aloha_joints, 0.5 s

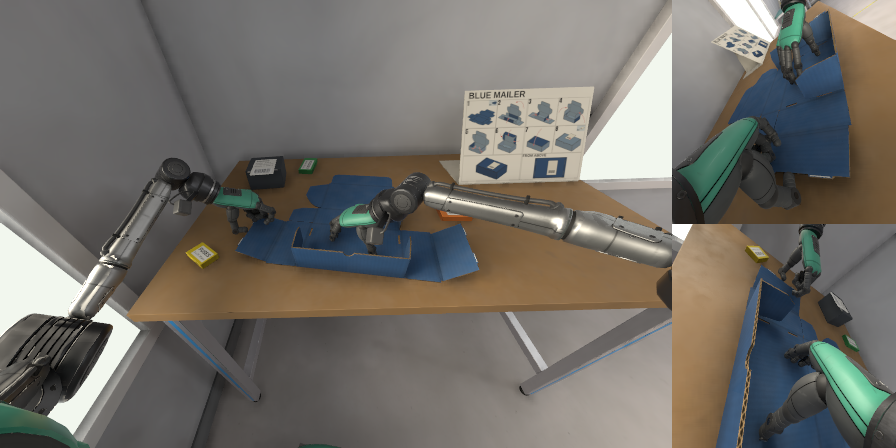R joints 93 26 -95 88 84 -43 -6, 544 56 14, 10 0 -100, 38 93 4, 96, tips 15 -13 123, 21 105 124, 4 107 125, -13 107 122, -28 104 102. L joints 41 42 -7 82 79 -86 -54, 557 318 23, 6 -10 -99, -51 85 -12, 27, tips 17 -18 106, 16 -76 107, 6 -44 75, -10 -40 66, -21 -39 59. Torso joints 220. Base. Camera 151 16 419, 75 15 -65, 18 -98 -3
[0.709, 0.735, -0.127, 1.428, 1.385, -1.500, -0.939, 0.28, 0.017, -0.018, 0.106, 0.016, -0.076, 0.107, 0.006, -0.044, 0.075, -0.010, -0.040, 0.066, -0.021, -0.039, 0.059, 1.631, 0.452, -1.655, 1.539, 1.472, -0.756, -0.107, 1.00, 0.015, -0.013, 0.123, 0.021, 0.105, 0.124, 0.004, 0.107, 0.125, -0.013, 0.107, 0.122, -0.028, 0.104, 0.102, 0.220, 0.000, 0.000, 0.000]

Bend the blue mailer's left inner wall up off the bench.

[0.774, 0.712, -0.165, 1.504, 1.363, -1.529, -0.809, 0.27, 0.019, -0.017, 0.105, 0.016, -0.076, 0.107, 0.006, -0.043, 0.074, -0.010, -0.040, 0.065, -0.021, -0.039, 0.059, 1.595, 0.446, -1.667, 1.512, 1.475, -0.727, -0.133, 0.92, 0.020, 0.007, 0.127, 0.021, 0.105, 0.124, 0.005, 0.106, 0.127, -0.013, 0.106, 0.122, -0.029, 0.104, 0.102, 0.219, 0.000, 0.000, 0.000]
